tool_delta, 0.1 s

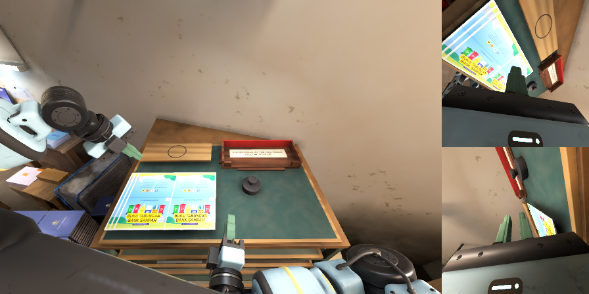R 23 457 212, 9 16 98, -20 97 -14, 17. L -253 358 371, 29 91 29, 65 -41 64, 0. Base. Head 15 41. Camera 1422, 0 66 75, 100 0 0

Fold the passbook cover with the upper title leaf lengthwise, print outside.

R489517485511494487497 L500500500
